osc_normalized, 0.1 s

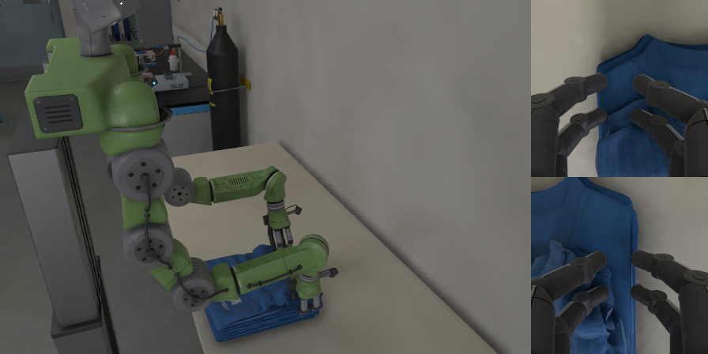R 476 -124 81, 7 32 -95, 0 -95 -32, 21, tips 18 -19 147, 18 19 147, -18 18 147, -18 -19 146. L 514 133 82, 7 -19 -98, 0 -98 19, 22, tips 18 19 147, 18 -19 146, -18 -20 146, -18 19 146. Base. Camera 50 -985 982, 30 84 -46, 94 -34 0

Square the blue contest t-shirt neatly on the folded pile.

[0.001, 0.023, 0.003, -0.036, 0.001, -0.002, 0.66, 0.000, 0.000, 0.000, 0.000, 0.000, 0.000, 0.000, 0.000, 0.000, 0.000, 0.000, 0.000, -0.022, 0.000, 0.000, 0.000, 0.000, 0.000, 0.64, 0.000, 0.000, 0.000, 0.000, 0.000, 0.000, 0.000, 0.000, 0.000, 0.000, 0.000, 0.000, 0.000, 0.000, 0.000]
